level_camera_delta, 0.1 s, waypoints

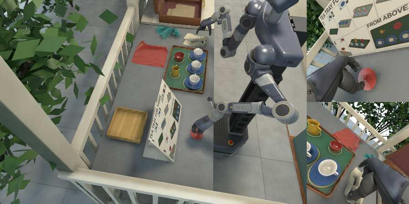R 406 1097 1447, 0 100 0, -98 0 17, 62, tips 15 -6 124, 15 99 125, 6 44 74, -10 40 66, -21 39 60. L 286 1199 630, 0 100 0, 93 0 36, 38, tips 15 -21 124, 24 -74 125, 6 -74 125, -10 -40 66, -21 -39 60. Base. Camera 1270, 0 82 57, 100 0 0

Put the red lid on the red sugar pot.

R500500501500500500499i500498500m500500499r500500498l499500499 L500504500500500500499t500501500i500500500m500500500l499500500 B500500500
